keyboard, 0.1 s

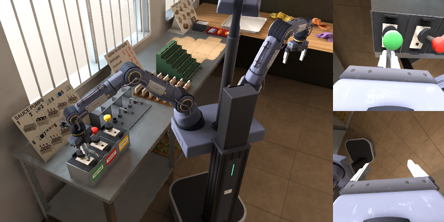R 773 854 1594, 0 100 0, 95 0 30, 110. L -386 1025 996, 9 100 3, 48 -7 88, 11. Base. Camera 1232, 0 62 79, 100 0 0

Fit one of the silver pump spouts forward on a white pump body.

L> x11
